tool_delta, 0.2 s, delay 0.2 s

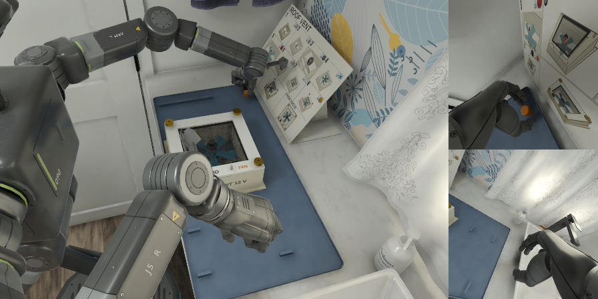R 48 556 306, 0 100 -1, 99 0 12, 38, tips 16 20 125, 24 74 125, 6 73 125, -10 40 66, -21 40 59. L 97 799 1027, 0 100 0, 26 0 -97, 37, tips 15 -21 124, 24 -73 125, 7 -73 125, -10 -40 66, -22 -39 60. Base. Camera 822, 1 74 68, 100 -2 0

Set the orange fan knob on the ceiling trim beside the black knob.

R500500500500500500501t501499500i500501500m500500500r500500500l499500499 L500501502500500500491t500495500i500504500m500505500l500500500 B500500500
